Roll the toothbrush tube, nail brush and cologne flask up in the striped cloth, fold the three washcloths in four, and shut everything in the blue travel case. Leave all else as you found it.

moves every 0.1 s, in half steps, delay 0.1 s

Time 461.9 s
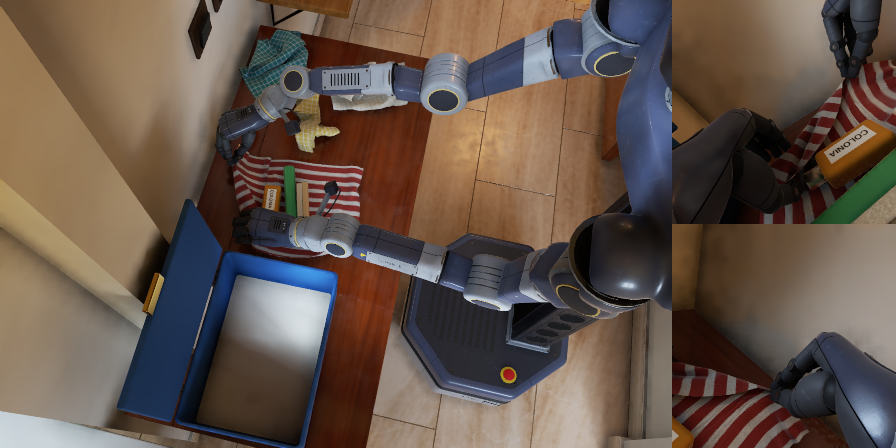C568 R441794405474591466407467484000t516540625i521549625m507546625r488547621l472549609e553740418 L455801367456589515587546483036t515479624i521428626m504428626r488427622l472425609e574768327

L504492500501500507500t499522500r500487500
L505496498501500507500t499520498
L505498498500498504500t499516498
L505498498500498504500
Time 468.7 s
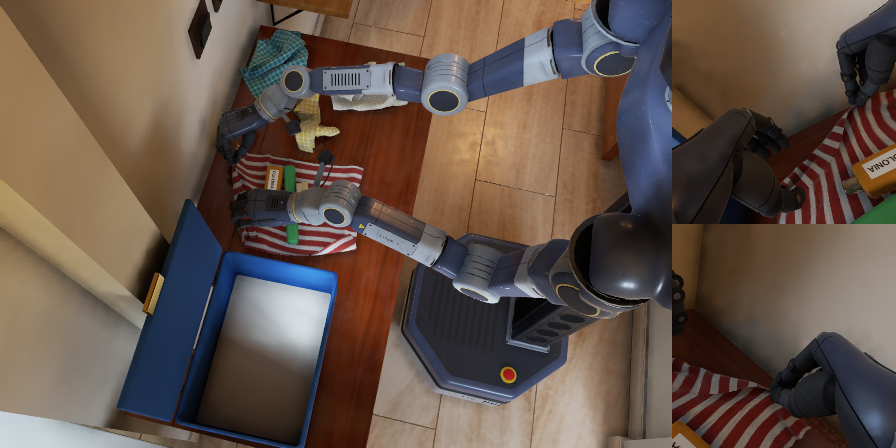C568 R441794405474591466407467484000t516540625i521549625m507546625r488547621l472549609e553740418 L458788372468594512594533494050t515486624i521422626m504422626r488421622l472420609e569766331

L549490509499492478500t500490499i500506499m500503499
L546490510501494478500t500499500i500500499m500501500
L542490508501494478500i500498500
L529492504499496487500m500499500
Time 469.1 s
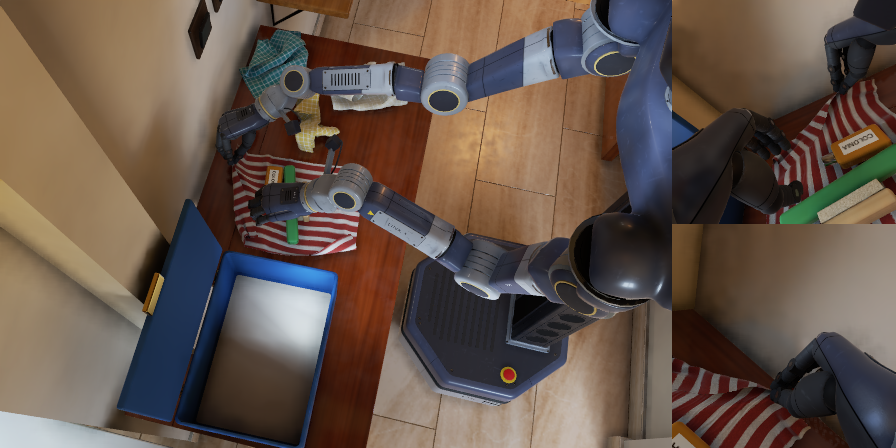C568 R441794405474591466407467484000t516540625i521549625m507546625r488547621l472549609e553740418 L469787373483598511599517499042t515481624i521425625m504424625r488422622l472420609e570766333

hold
hold
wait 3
L500500500
L499500502
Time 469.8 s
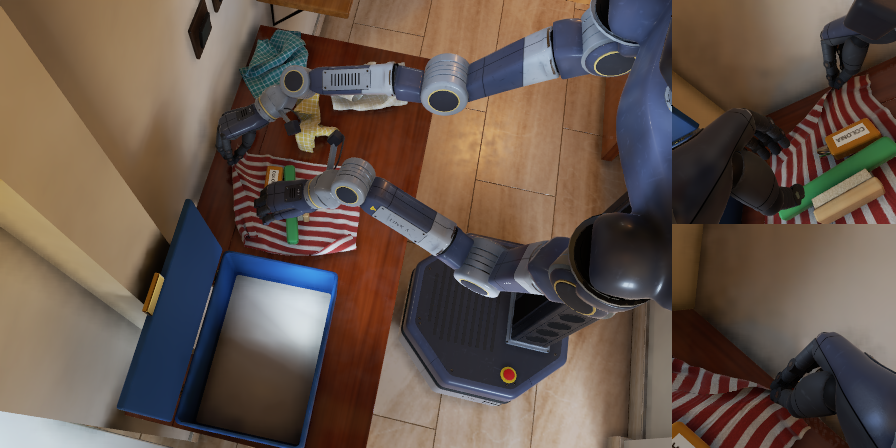C568 R441794405474591466407467484000t516540625i521549625m507546625r488547621l472549609e553740418 L472786374487599510599513500046t515484624i521422625m504423625r488422622l472420609e570765334

L500498500
hold
hold
L523510493498498495500
